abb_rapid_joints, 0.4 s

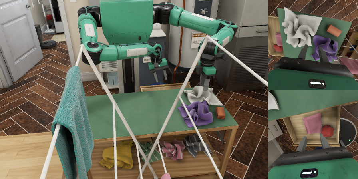R joints 78 -3 -103 109 68 -71 117, 330 184 870, 1 23 -97, -1 -97 -23, 47. L joints 71 55 -70 98 -100 95 130, 600 343 960, 0 0 -100, 100 -2 0, 41. Torso joints 651. Base. Camera 1498 -81 1531, -85 7 -53, 10 99 -4
T_ROB_R: MoveAbsJ [78.3,-3.4,-102.7,109.2,67.9,-70.9,117.2], vmax, fine, tool0;
T_ROB_R: g_MoveTo 46.6;
T_ROB_L: MoveAbsJ [71.4,55.1,-70.5,98.1,-99.9,95.5,129.8], vmax, fine, tool0;
T_ROB_L: g_MoveTo 40.9;
Set_torso [651.2];
Set_base [0.0,0.0,0.0];

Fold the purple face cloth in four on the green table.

T_ROB_R: MoveAbsJ [80.0,-3.0,-102.0,109.5,69.4,-71.4,113.4], vmax, fine, tool0;
